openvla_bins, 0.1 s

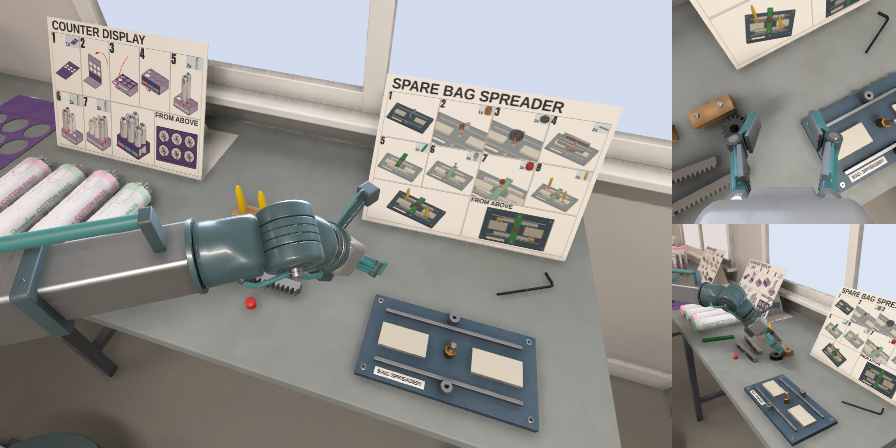R 44 51 633, 43 15 89, 73 52 -44, 61. Base. Camera 617, 2 -66 -75

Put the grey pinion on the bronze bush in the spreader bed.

116 124 140 128 125 124 177 128 128 128
